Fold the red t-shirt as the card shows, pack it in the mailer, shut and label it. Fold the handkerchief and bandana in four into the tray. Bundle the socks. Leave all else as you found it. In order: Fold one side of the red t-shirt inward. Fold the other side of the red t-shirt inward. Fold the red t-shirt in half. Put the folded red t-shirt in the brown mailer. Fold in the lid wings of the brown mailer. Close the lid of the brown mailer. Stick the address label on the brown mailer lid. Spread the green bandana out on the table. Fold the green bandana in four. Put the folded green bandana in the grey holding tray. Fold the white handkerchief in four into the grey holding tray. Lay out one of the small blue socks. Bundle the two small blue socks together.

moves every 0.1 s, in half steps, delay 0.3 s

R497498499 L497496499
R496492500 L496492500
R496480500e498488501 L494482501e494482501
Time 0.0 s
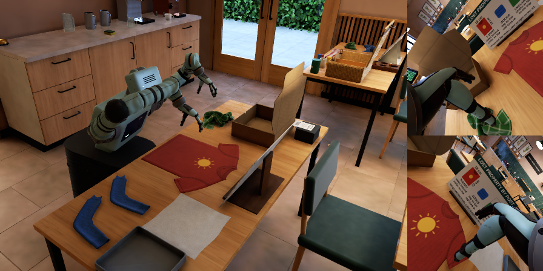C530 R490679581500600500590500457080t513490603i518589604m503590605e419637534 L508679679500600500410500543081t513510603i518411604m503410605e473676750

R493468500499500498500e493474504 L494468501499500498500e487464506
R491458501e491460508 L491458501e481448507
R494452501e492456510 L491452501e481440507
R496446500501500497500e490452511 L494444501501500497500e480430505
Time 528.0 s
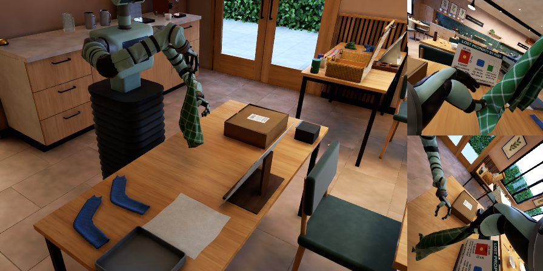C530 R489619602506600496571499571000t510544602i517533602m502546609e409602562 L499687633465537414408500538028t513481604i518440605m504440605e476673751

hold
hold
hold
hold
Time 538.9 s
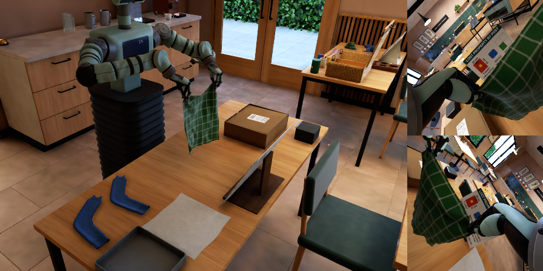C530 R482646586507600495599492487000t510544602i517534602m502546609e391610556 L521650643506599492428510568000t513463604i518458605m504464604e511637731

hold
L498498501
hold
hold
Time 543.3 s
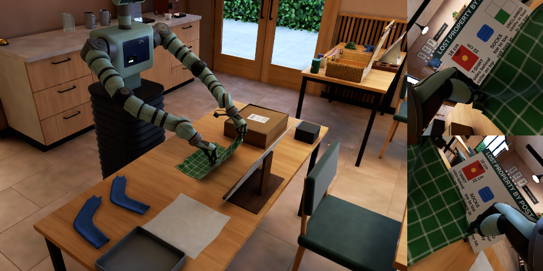C530 R513707552517598489597482485000t511545602i517534602m502546609e417642577 L553706610517598488431520569000t513463604i518458605m504465604e497647695

hold
R497494505 L497494503
hold
hold
hold
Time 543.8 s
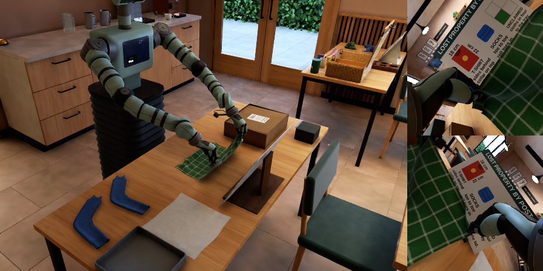C530 R514706552517598489597481485000t511545602i517534602m502546609e417642577 L553706610517598488431521569000t513463604i518458605m504465604e497647695

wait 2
R506466500 L506466500
R514436495499500498500 L513436497
R512426495 L513426497498500501500
R507430496 L507432496
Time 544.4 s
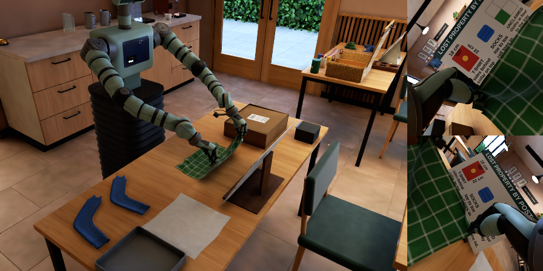C530 R514706552517598489597482485000t511545602i517534602m502546609e417641576 L554706610517598488431520569000t513463604i518458605m504465604e498646695

R502456499 L503456500
hold
hold
L498496501
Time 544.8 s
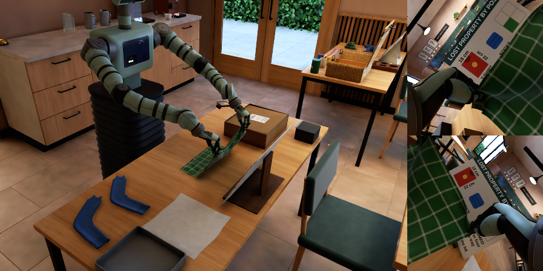C530 R517691551517598488597481485000t511545602i517534602m502546609e416635573 L556691608517598488431521569000t513463604i518458605m504465604e502642697

hold
L497496503
hold
hold
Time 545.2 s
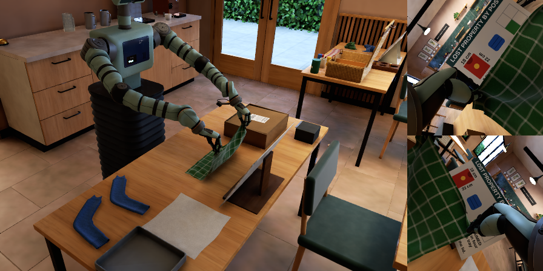C530 R517691550517598488597481485000t511545602i517533602m502546609e416635573 L557691608517598488431520569000t513463604i518458605m504465604e502642697

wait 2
R494512508 L494512508499500498500
R491530514499500498500 L489530512497500497500
R484542522496500495500 L482546521498500494500e494528521
R475552532495500491500 L472554532495500491500e490540538
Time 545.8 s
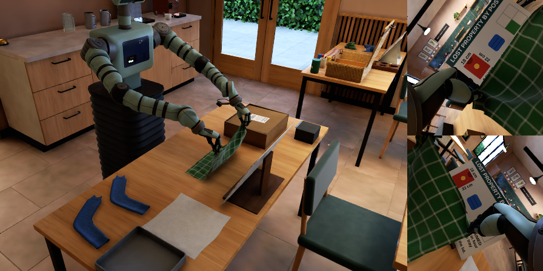C530 R517691551518598488597481485000t511545602i517533602m502546609e416636573 L556691608517598488431521569000t513463604i518458605m504465604e502643697

R459554544490500485500 L456554544490500485500
R446550553487500479500 L443548553486500481500
R440550553486500478500 L437550555484500479500
R442554549485500476500 L437556553484500479500
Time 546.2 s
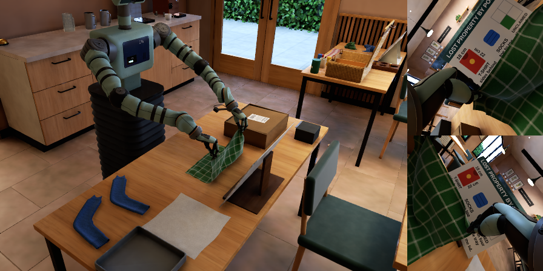C530 R513702556522596485596476485000t511545602i517533602m502546609e408646574 L552702614523596485432527568000t513463604i518458605m504465604e499653707

R443562545486500478500 L442562546486500478500e432566547
R446566539486502481500 L446566539487500479500e427558532
R455564531486502481500 L454566532487500482500e428550518
R463562525488500484500 L460562527488500484500e437538504
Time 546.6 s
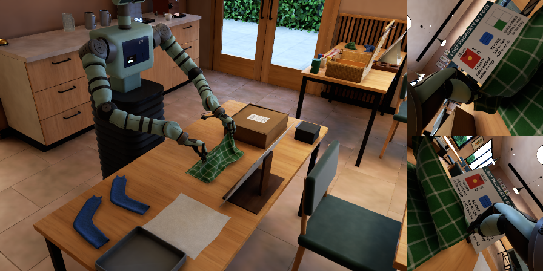C530 R501714567538589475590459489000t511545602i517533602m502546609e390667585 L539714625537589474437545564000t513463604i518458605m504465604e486669722

R470552518491500487500 L470552521491500487500
R479538513492500491500 L482536513494500490500
R488522508 L490518506
hold
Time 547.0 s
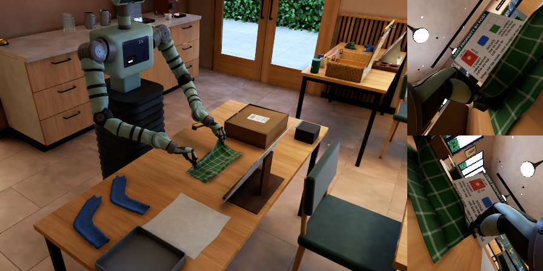C530 R492728572549581467584447493000t511545602i517533602m502546609e384680606 L530728631548581467444558559000t513463604i518458605m504465604e473678724

R498498501500502500500
hold
hold
hold
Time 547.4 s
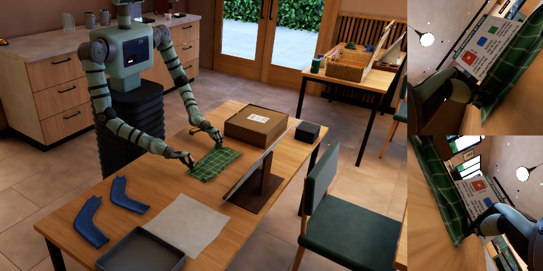C530 R490732574551579465583444494000t511545602i517533602m502546609e385682611 L528732632551579465446561558000t513463604i518458605m504465604e471678724

R500496500
hold
hold
R500498500
hold
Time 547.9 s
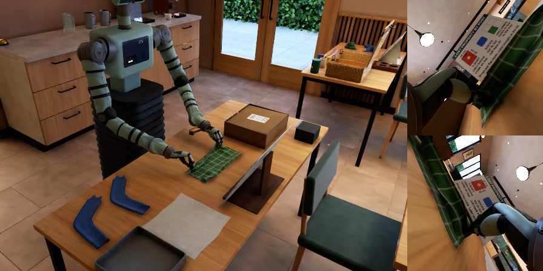C530 R490732574551579465583444494000t511545602i517533602m502546609e385682611 L528732632551579465446561558000t513463604i518458605m504465604e471678724

hold
hold
hold
R497494500
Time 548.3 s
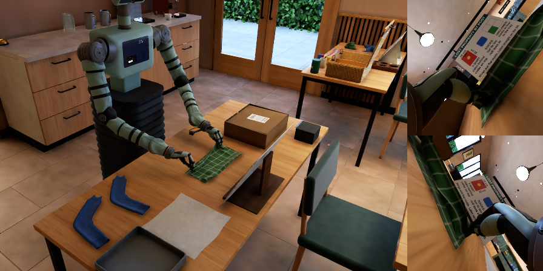C530 R491732574551579465583444494000t511545602i517533602m502546609e386682611 L528732632551579465446561558000t513463604i518458605m504465604e471678724

hold
Re494510490 L498494501e502512506
Re488518481 Le502522511
R500496500e485524476 Le503528513
Re483524472 Le506528513
Re482526468 L500494500e508532515
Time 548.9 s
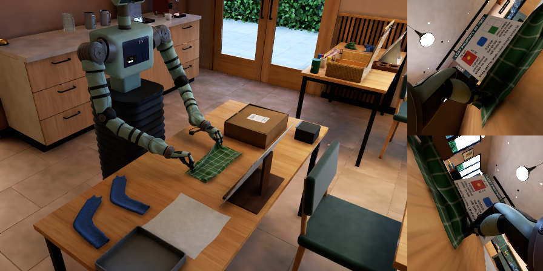C530 R490732573550579465583444494000t511545602i517533602m502546609e384684609 L528732632551579465446561558000t513463604i518458605m504465604e471681725

Re484528466 Le509536516
Re484532466 Le512538516
R498494501e485532465 Le515540517
Re488532465 Le515540514
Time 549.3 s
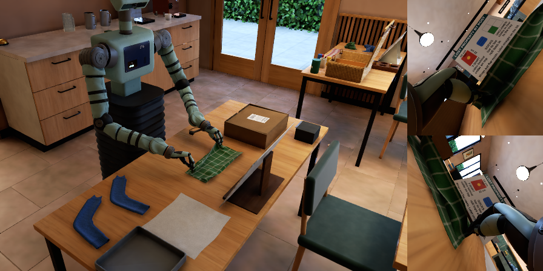C530 R491732573550579465583445494000t511545602i517533602m502546609e380689603 L528732632551579465446560558000t513463604i518458605m504465604e473688729

Re491532468 Le513540512
Re492532470 Le515540511
Re493532471 Le516538510
Re496532474 Le515538508
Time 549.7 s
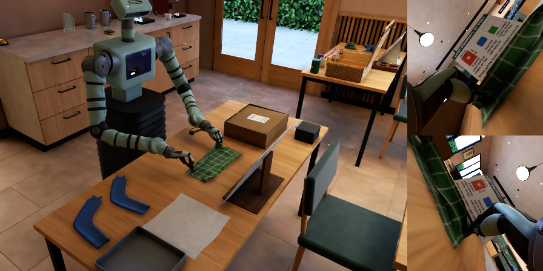C530 R490732573550579465583445494000t511545602i517533602m502546609e377697595 L528732632551579465446560558000t513463604i518458605m504465604e476697732

R498498501e497530476 L498498501e514536507
Re498526480 Le514532504
Re501524483 Le510528502
R498498501e502520487 L498498501e508522501
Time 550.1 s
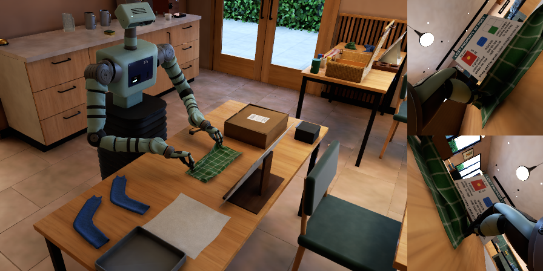C530 R490732573550579465583445494000t511545602i517533602m502546609e376704589 L528732632551579465446560558000t513463604i518458605m504465604e479705734

Re502514490 Le507516499
hold
hold
hold
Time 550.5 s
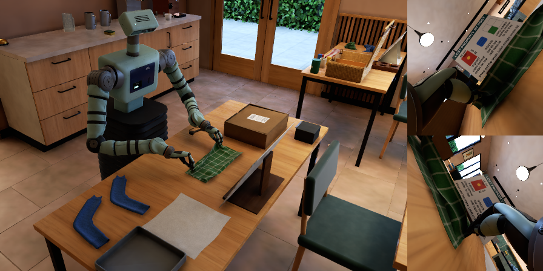C530 R490732573550579465583444494000t511545602i517533602m502546609e375708586 L528732632551579465446561558000t513463604i518458605m504465604e481711735

hold
hold
R507482496504500505500 L506482498502500506500
R513460491508500512500 L515462492506500513500
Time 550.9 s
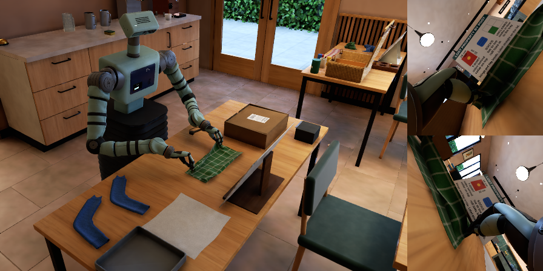C530 R490732573551579465583444494000t511545602i517533602m502546609e375708586 L528732632551579465446561558000t513463604i518458605m504465604e481711735

R522442486512498519500 L524442485512500519500
R531428478514498522500 L531428478516500521500
R540416473516500521500 L543418470516500521500e570460444
R549414468514500519500 L553414464514500519500
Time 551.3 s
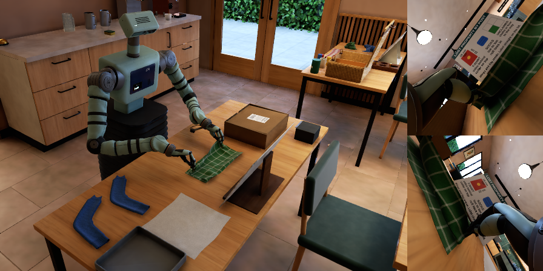C530 R493726572546583469586450492000t511545602i517533602m502546609e381702577 L531726631546583468442555560000t513463604i518458605m504465604e487708731

R562426459513500521500 L564424457513500521500
R573440452513500521500 L571440451513500521500
R577466448510500515500 L573468449510500515500
R579492447507500508500 L571494451504502507500
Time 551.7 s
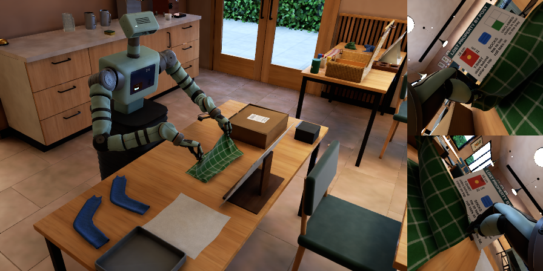C530 R503710565532592478593465488000t511545602i517533602m502546609e398687565 L541710624532592478435538566000t513462604i518458605m504465604e502697717

R571518454 L564518457
R559536461497500497500 L552536468
R540538473496500493500 L534538478498498494500
R525532483496500493500 L522530486496498493500
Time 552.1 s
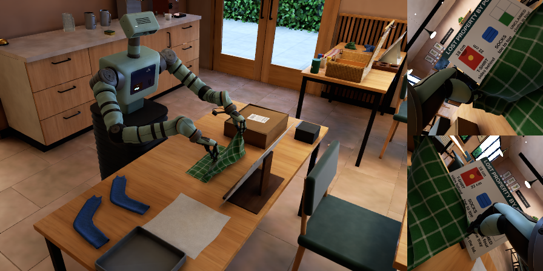C530 R520705553522596485596476486000t511545602i517533602m502546609e416677566 L557705612522596484432527568000t513462603i518458606m504465604e508686703

R509518492 L509518495496500495500
R500506500
hold
hold
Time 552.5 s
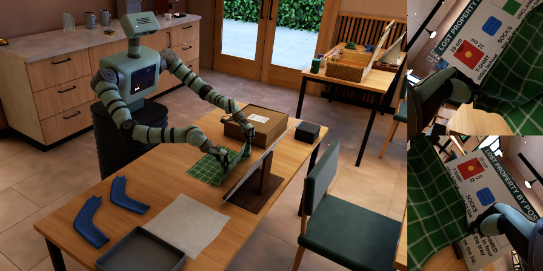C530 R529713547525595484595473486000t511545602i517533602m502546609e423676570 L565713607525595483432530567000t513462603i518458606m504465604e508685699

L498498501
hold
hold
R497498503
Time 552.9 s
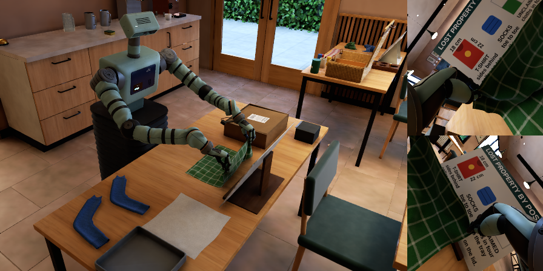C530 R529713547525595483595472486000t511545602i517533602m502546609e423677570 L565713607525595482432531567000t513462603i518458606m504465604e508685699

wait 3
R482498513497502497500 L484498512499500498500
R466498525495502494500 L469498522498500494500
R448498535492500491500 L453500531495502491500e489536545
R435502547492500488500 L441504539492502488500e479544555
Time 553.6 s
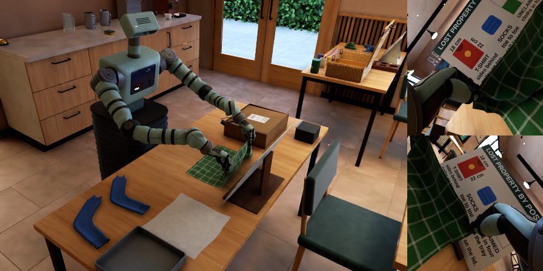C530 R527714548526595482595471486000t511545602i517533602m502546609e421678570 L564713608526595482433531567000t513462603i518458606m504465604e507686700

R423514555491500487500 L432514547490500485500e465554563
R417526557490500485500 L427524551490500485500
R418536558490500482500 L427536551488500484500
R423540557490500482500 L430542548488500484500
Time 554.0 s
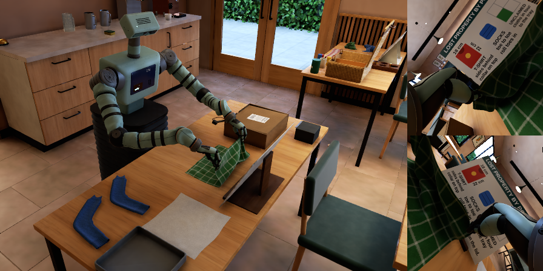C530 R514715557534591476592462488000t511545602i517533602m502546609e404690569 L552715616534591476436541565000t513462604i518458605m504465604e502696713

R430542551491500487500 L439542543490500485500
R438540544491500489500 L448540535492500488500e450530544
R452532534493500492500 L460532527495500491500
R467524523496500495500 L473524518
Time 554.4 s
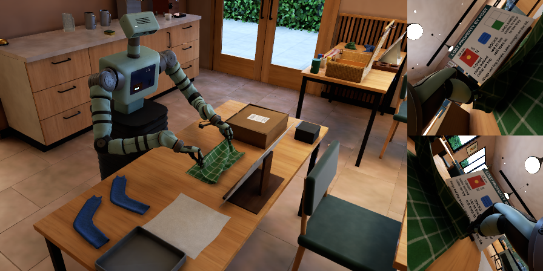C530 R497723569545584469587451491000t511545602i517533602m502546609e384704579 L537723626545584469442554561000t513462604i518458605m504465604e488708727

R482514513 L487512509499500498500
hold
hold
hold
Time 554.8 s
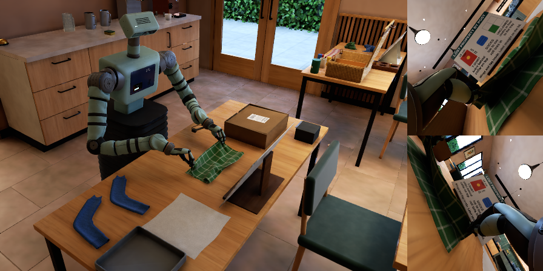C530 R490729574548581466584447493000t511545602i517533602m502546609e375709586 L531729630548581467444557560000t513462604i518458605m504465604e482711732

hold
hold
hold
L500498500
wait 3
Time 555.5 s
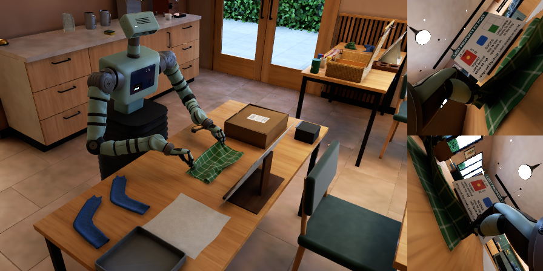C530 R490729574548581466584447493000t511545602i517533602m502546609e375709586 L531729630548581467444557560000t513463604i518458605m504465604e482711732

R485514510499498496500 L488514511496500495500
R473530518496498493500 L480528517493498492500
R479520516 L485520513
hold
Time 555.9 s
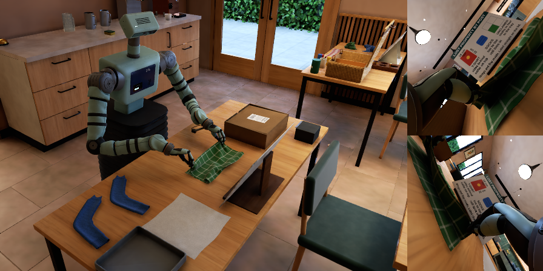C530 R488731575549580466584446493000t511545602i517533602m502546609e374710587 L530731631549580466445559559000t513462604i518458605m504465604e480712733

hold
hold
hold
hold
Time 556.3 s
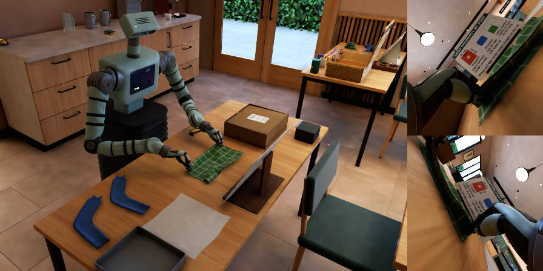C530 R486733577551579465583444494000t511545602i517533602m502546609e371711591 L529733632551579465446561558000t513462604i518458605m504465604e477714734

R499496498
hold
R500496500
hold
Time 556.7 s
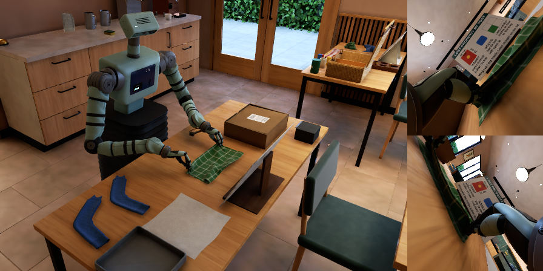C530 R486733577551579465583444494000t511545602i517533602m502546609e371711591 L529733632551579465446561558000t513462604i518458605m504465604e477714734

hold
R498496501
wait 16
Ri497484490
hold
Rt506524485i498485491m503482489 Lt504471482i497523487m501507495
Rt504508495i500500499m502493495 Lt502486492i499507496m500496499
R497498503t502485502i501517503m501507497 L497496503t500508500i500490501m500484502
Rt502476503i502525503m501514497 Lt499521501i500483500m500476502
R495496504t503472504i500524503m502514497 L497498503500502500500t498524502i499484499m500477502
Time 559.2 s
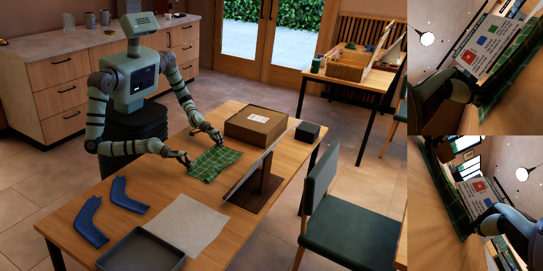C530 R486733577551579465583444494000t511545602i517535603m502547609e371711591 L529733632551579465445561558000t513462604i518458606m504465604e477714734

Rt504472503i500518502 L495498504i499488499m500485500
R497498503t501488501i499507500m501503500 Lt500506500i499495500m500495500
R497498503t499497500
Lt500499500
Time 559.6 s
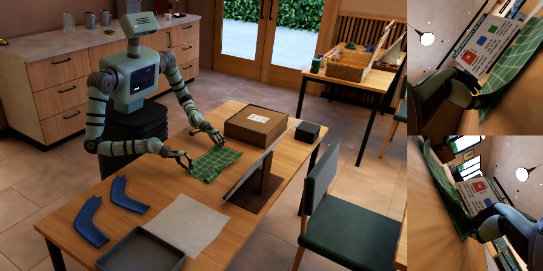C530 R486733577551579465583444494022t513524604i518557605m503560605e370711591 L528733633551579465446561558027t513480604i518441605m504441605e477713735

L498496501i500501500
R487496509 L489496509
R459496526 L466498528
R441486536501500502500 L449486539501500502500e475502541
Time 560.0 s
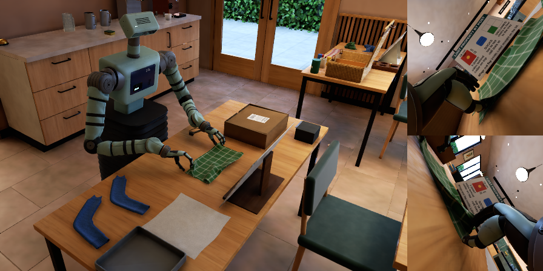C530 R485733577551579465583444494032t513517604i518561605m504562606e370711591 L528733633550579465446561558032t513483604i517438606m504438605e477713735

R449462529509500511500 L452460539509500511500
R466454519512500516500 L466452528512500516500
R485472508 L484474512
L497492503
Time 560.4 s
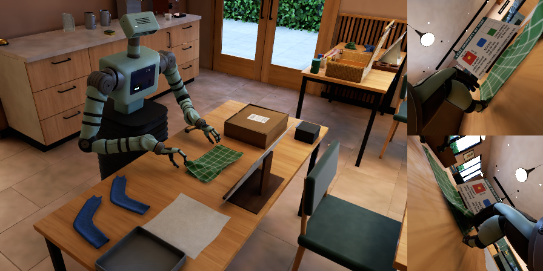C530 R475729583548582468585447493031t513517604i518561605m504562606e361710593 L519729640548581467444557560032t513483604i518439606m504439605e473714742

hold
hold
hold
hold
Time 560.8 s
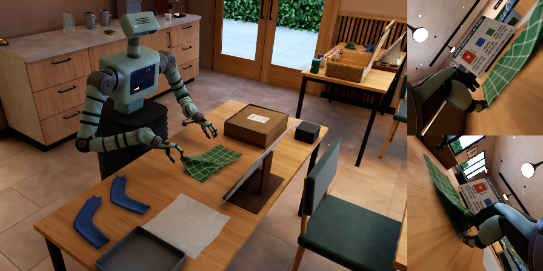C530 R473727584544584470587451492031t513517604i518561605m504562606e361709590 L517727642544584470441553562032t513483604i518439606m504439605e473713742

L500496500501500502500
L504496499504500505500
L510498496506500510500
L515498492510500515500
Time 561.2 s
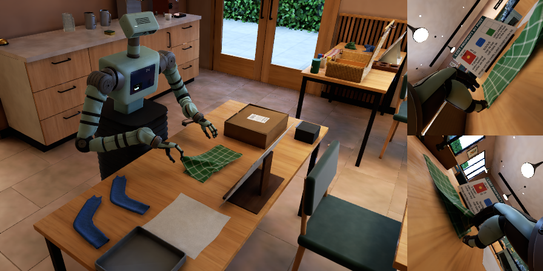C530 R473726584544584470587451492031t513517604i518561605m504562606e361709590 L517726642543585470441552562032t513483604i518439606m504439605e473713742

L518498490514500519500
L520502490515500524500
L523504490518500527500e539486463
L522504489519500528500e540484457
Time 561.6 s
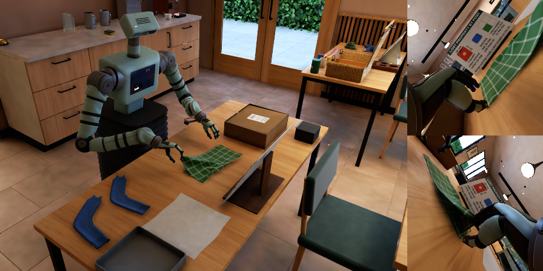C530 R473726584544584470587451492031t513517604i518561605m504562606e361709590 L520727640534591477436541565032t513483604i518439606m504439605e478712737

L519508488518500527500e533486455
L516512491517500525500
L515512492514500522500
L512510495512500516500
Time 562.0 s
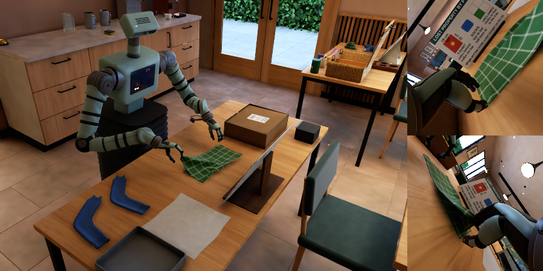C530 R473726584544584470587451492031t513517604i518561605m504562606e361709590 L525730638514598490430517569032t513483604i518439606m504439605e486709729

L506510498508500512500
L502520499505500506500
L500530500
L500520503
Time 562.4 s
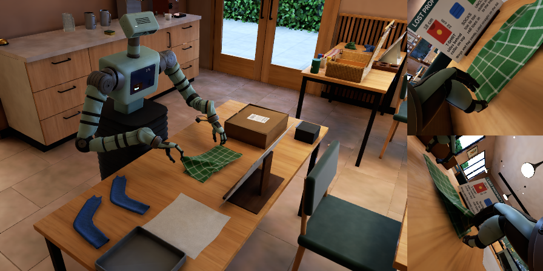C530 R473726584544584470587451491031t513517604i518561605m504562606e361709590 L527733637500600499429501570032t513483604i518439606m504439605e489708722

hold
hold
hold
R511486498501500502500t500505500i500495500m500494500e517496483
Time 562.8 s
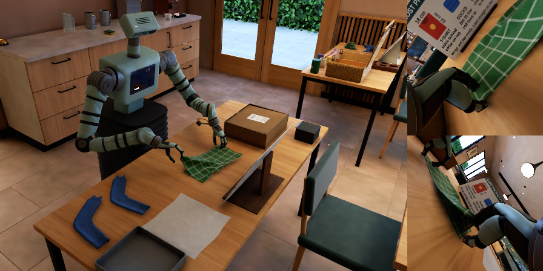C530 R473726584544584470587451492031t513517604i518561605m504562606e361709590 L527737637500600500429500570032t513483604i518439606m504439605e489708722

R523474493503500503500
R536462487501500504500t500505500i500495500m500494500
R548452485501500504500t500504500i500495500m500494500
R559444485504500505500t500504500i500495500m500494500
R568440486505500506500t500504500i500495500m500494500
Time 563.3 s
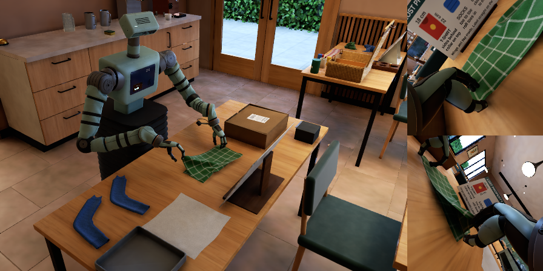C530 R477723583543585471588453491023t513521604i518557605m504557606e367708585 L527737637500600500429500570032t513483604i518439606m504439605e489708723

R572440488504500507500t500504500i500495500m500494499
R574442491504500507500t500504500i500495500m500494499 Li501499499
R579452490505500509500t500504500i500495500m500494500
R583464486508500509500t500505500i500494500m500495500
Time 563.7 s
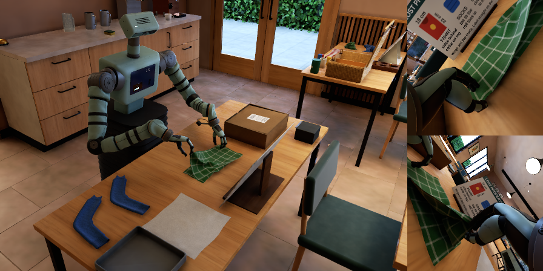C530 R491712579539588473590457489012t513526604i518551605m504550606e386704579 L527737637500600500429500570031t513483604i518439606m504439605e489708723

R581478477508500509500t500505500i500494500m500495500
R573494468506500510500t500505500i500494499m500495500 Li499500500
R559516464505500509500t500505500i500494498m500495500 Li499501501
R545534466505500506500t500506500
